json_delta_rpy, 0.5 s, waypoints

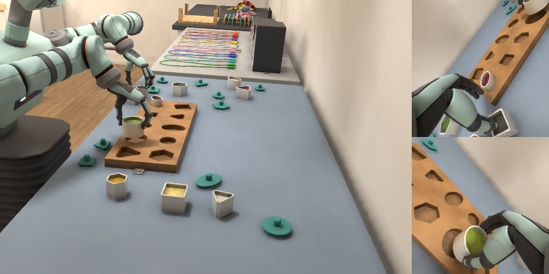R 541 -243 74, 0 0 -100, 100 0 0, 47, tips 12 8 105, 18 69 105, 3 68 105. L 481 75 75, 0 0 -100, -97 25 0, 50, tips 13 -8 104, 18 -71 106, 4 -71 105. Base. Camera 771 -1133 463, -4 91 -42, 100 7 5

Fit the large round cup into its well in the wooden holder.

{"right": {"position": {"x": 5.2, "y": 18.6, "z": -9.2}, "rotation": {"roll": 0.4, "pitch": 0.0, "yaw": 0.0}, "grip": 0.41, "thumb": {"thumb_x": 3.2, "thumb_y": 38.6, "thumb_z": -11.1}, "index": {"index_x": -1.2, "index_y": -26.4, "index_z": -5.8}, "middle": {"middle_x": 0.5, "middle_y": -13.6, "middle_z": -3.2}}, "left": {"position": {"x": -16.9, "y": 9.5, "z": -10.1}, "rotation": {"roll": 0.1, "pitch": 0.3, "yaw": -11.6}, "grip": 0.63, "index": {"index_x": 0.0, "index_y": 0.1, "index_z": 0.0}, "middle": {"middle_x": 0.0, "middle_y": -0.2, "middle_z": 0.0}}}
